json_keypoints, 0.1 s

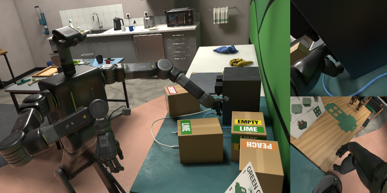R 486 -177 255, -2 35 -94, 55 -78 -30, 32, tips 15 23 124, 24 71 125, 7 70 125, -10 40 66, -21 39 59. L 493 640 66, 12 30 -94, 34 -91 -25, 26, tips 15 -27 124, 24 -70 125, 6 -66 125, -10 -40 66, -21 -39 60. Base. Camera 1105 -634 857, -63 65 -42, 75 64 -13
{"right": {"points": [488.1, -218.1, 367.5, 471.4, -156.3, 262.7, 500.4, -196.9, 247.2], "thumb": [15.2, 23.3, 124.0], "index": [23.5, 70.7, 125.5], "middle": [6.5, 70.2, 125.4], "ring": [-10.2, 40.5, 66.1], "little": [-21.4, 39.0, 59.4]}, "left": {"points": [477.7, 604.0, 179.1, 500.5, 619.5, 60.1, 484.9, 661.4, 71.5], "thumb": [15.5, -27.0, 124.2], "index": [24.1, -69.8, 125.2], "middle": [6.5, -66.5, 125.2], "ring": [-10.1, -40.3, 66.2], "little": [-21.5, -38.9, 59.7]}, "base": [0.0, 0.0, 0.000]}

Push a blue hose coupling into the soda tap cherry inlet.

{"right": {"points": [488.8, -217.0, 367.3, 472.1, -155.4, 262.4, 501.0, -195.9, 246.9], "thumb": [15.2, 23.5, 124.0], "index": [23.5, 70.7, 125.7], "middle": [6.6, 70.2, 125.4], "ring": [-10.0, 40.7, 66.2], "little": [-21.1, 38.9, 59.5]}, "left": {"points": [459.9, 603.8, 169.2, 483.4, 618.2, 49.8, 466.8, 662.7, 62.0], "thumb": [15.4, -27.1, 124.2], "index": [26.1, -75.9, 125.9], "middle": [6.4, -66.6, 125.2], "ring": [-10.1, -40.3, 66.3], "little": [-20.8, -39.1, 58.9]}}
